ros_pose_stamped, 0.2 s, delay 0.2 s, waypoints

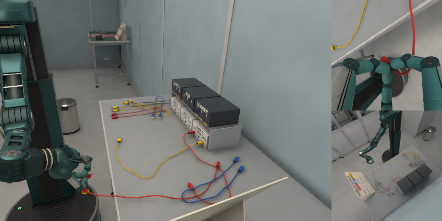R 537 208 63, -24 49 -84, 37 -75 -55, 5, tips 0 -3 133, 14 8 138, -12 7 138. Base. Camera 1181 209 596, -83 37 -42, 39 92 3
pose: {position: {x: 0.5368, y: 0.2077, z: 0.0631}, orientation: {x: -0.934, y: -0.216, z: 0.063, w: 0.278}}
gripper: {position: 0.0053}
thumb: {thumb_x: 0.0000, thumb_y: -0.0028, thumb_z: 0.1330}
index: {index_x: 0.0142, index_y: 0.0082, index_z: 0.1381}
middle: {middle_x: -0.0118, middle_y: 0.0068, middle_z: 0.1383}
base: {forward: 0.0000, left: 0.0000, turn_left: 0.000}

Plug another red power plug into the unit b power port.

pose: {position: {x: 0.5378, y: 0.2091, z: 0.0621}, orientation: {x: -0.932, y: -0.222, z: 0.068, w: 0.279}}
gripper: {position: 0.0000}
thumb: {thumb_x: 0.0000, thumb_y: 0.0009, thumb_z: 0.1296}
index: {index_x: -0.0013, index_y: -0.0008, index_z: 0.1261}
middle: {middle_x: 0.0037, middle_y: -0.0022, middle_z: 0.1253}
base: {forward: -0.0098, left: 0.0001, turn_left: -0.001}
